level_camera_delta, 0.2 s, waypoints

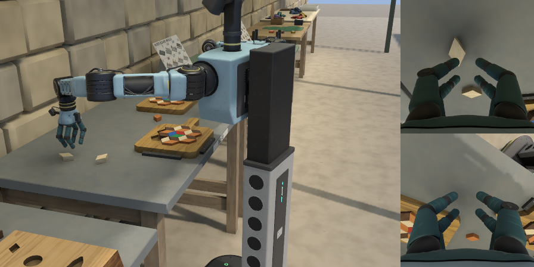R 38 557 2046, 0 100 0, 15 0 -99, 31, tips 18 -24 131, 19 23 131, -19 24 131, -19 -24 131. L -493 606 1535, 1 100 1, 43 -1 90, 27, tips 19 22 131, 19 -21 131, -19 -22 131, -19 22 131. Base. Camera 672, 0 35 94, 100 1 0

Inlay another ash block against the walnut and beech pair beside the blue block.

R500500500501500500501i500500500m500500500r500500500 L471534487499495502501t500500500i500500500m500500500r500500500 B500500500
